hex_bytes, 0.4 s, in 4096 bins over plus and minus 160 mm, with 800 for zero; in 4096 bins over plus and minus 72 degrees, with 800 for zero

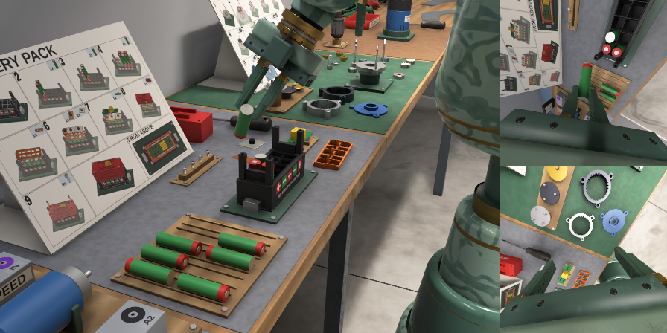R 193 264 1294, 0 100 0, 98 0 20, 110. L 0 278 808, -53 84 -8, 78 45 -43, 20. Base. Camera 467, 0 42 91, 100 0 0

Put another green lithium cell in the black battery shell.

800800800800800800000B318666DA7EF6ECB86E42800800800
